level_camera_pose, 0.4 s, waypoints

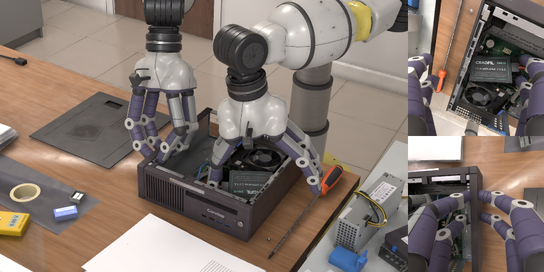R -80 850 1224, -1 93 -37, -84 20 51, 9, tips 28 -20 234, 29 16 232, -29 19 232, -29 -7 232. L 158 865 1138, 22 98 1, -96 22 18, 202, tips 30 116 235, 29 -115 234, -29 -116 235, -29 118 234. Camera 930, 1 55 84, 100 -2 0
R480712556499593463416520551009t500500500i500500500m500500500r500500500 L540716535522598501404522518202t500500500i500500500m500500500r500500500

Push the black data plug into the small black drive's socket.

R480712556500592462417521551000t500531484i501461478m501462480r501531483 L540717533521598500405520524201t500499501r500497501
